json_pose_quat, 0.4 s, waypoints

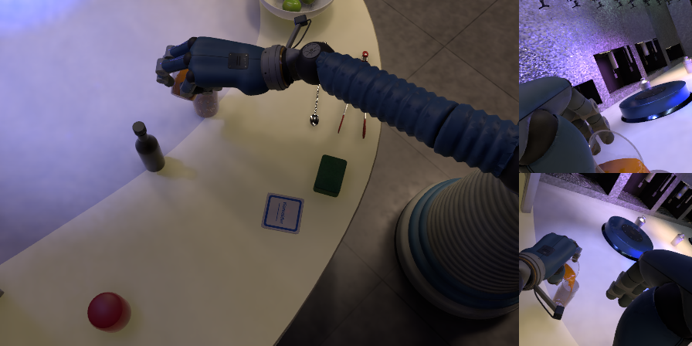R 767 -201 445, 0 0 -100, 100 0 0, 154, tips 26 -17 196, 37 167 199, 7 168 200, -22 168 194. L 1067 -56 212, 55 -15 -82, -84 -9 -54, 67, tips 26 -27 198, 42 -122 200, 12 -118 199, -19 -69 90. Camera 894 572 1115, 0 -41 -91, -100 -3 1
{"right": {"position": [0.767, -0.201, 0.445], "rotation": [0.001, -0.707, -0.707, 0.001], "gripper": 0.154, "thumb": [0.026, -0.017, 0.196], "index": [0.037, 0.167, 0.199], "middle": [0.007, 0.168, 0.200], "ring": [-0.022, 0.168, 0.194]}, "left": {"position": [1.067, -0.056, 0.212], "rotation": [0.139, -0.691, 0.659, -0.263], "gripper": 0.067, "thumb": [0.026, -0.027, 0.198], "index": [0.042, -0.122, 0.200], "middle": [0.012, -0.118, 0.199], "ring": [-0.019, -0.069, 0.090]}}

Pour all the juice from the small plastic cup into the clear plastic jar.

{"right": {"position": [0.767, -0.202, 0.445], "rotation": [0.000, -0.707, -0.707, 0.001]}, "left": {"position": [1.069, -0.060, 0.214], "rotation": [0.196, -0.646, 0.696, -0.245], "gripper": 0.053, "thumb": [0.027, -0.036, 0.197], "index": [0.042, -0.118, 0.200], "middle": [0.011, -0.113, 0.198], "ring": [-0.019, -0.069, 0.089]}}
